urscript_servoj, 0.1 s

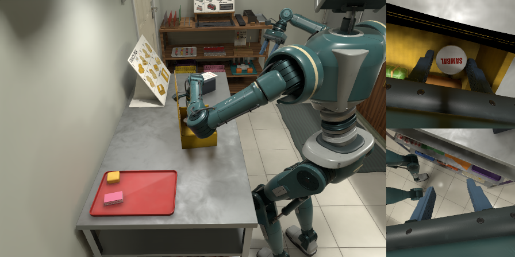R joints 67 47 -51 87 102 -91 -54, 505 -193 1019, -3 56 -83, 100 3 -2, 55. L joints 39 48 -45 96 49 -96 95, 472 327 821, 8 15 -99, 88 -47 0, 57. Torso joints 398. Base. Camera -419 884 1533, 68 -44 -58, -56 -83 -4
servoj([1.1611, 0.8186, -0.8941, 1.5268, 1.7770, -1.5911, -0.9398]) # right
rq_move(128) # right
servoj([0.6738, 0.8335, -0.7906, 1.6829, 0.8517, -1.6737, 1.6600]) # left
rq_move(123) # left
set_torso([0.398])
set_base([0.000, 0.000, 0.0000])

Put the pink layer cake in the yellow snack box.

servoj([1.1604, 0.8198, -0.8936, 1.5282, 1.7775, -1.5907, -0.9399]) # right
servoj([0.6991, 0.8472, -0.7712, 1.7206, 0.8788, -1.7263, 1.6681]) # left
set_base([0.000, 0.000, -0.0001])
